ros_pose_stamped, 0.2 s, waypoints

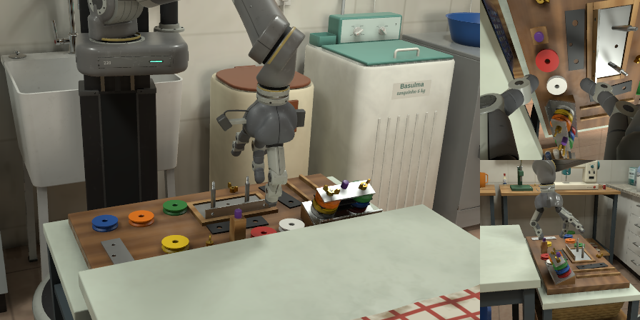R 726 242 935, -9 0 -100, -100 -1 9, 62, tips 0 -44 176, 30 124 157, 0 41 178, -30 124 157. Camera 1827 -81 1439, -90 22 -37, 23 97 3
pose: {position: {x: 0.7259, y: 0.2416, z: 0.9346}, orientation: {x: 0.710, y: -0.702, z: -0.032, w: 0.035}}
gripper: {position: 0.0622}
thumb: {thumb_x: 0.0000, thumb_y: -0.0443, thumb_z: 0.1758}
index: {index_x: 0.0303, index_y: 0.1243, index_z: 0.1569}
middle: {middle_x: 0.0000, middle_y: 0.0412, middle_z: 0.1779}
ring: {ring_x: -0.0303, ring_y: 0.1243, ring_z: 0.1570}

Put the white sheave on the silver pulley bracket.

pose: {position: {x: 0.7254, y: 0.2616, z: 0.9354}, orientation: {x: 0.688, y: -0.725, z: -0.012, w: 0.037}}
thumb: {thumb_x: 0.0000, thumb_y: -0.0446, thumb_z: 0.1762}
index: {index_x: 0.0303, index_y: 0.1246, index_z: 0.1567}
middle: {middle_x: 0.0000, middle_y: 0.0411, middle_z: 0.1781}
ring: {ring_x: -0.0303, ring_y: 0.1246, ring_z: 0.1567}
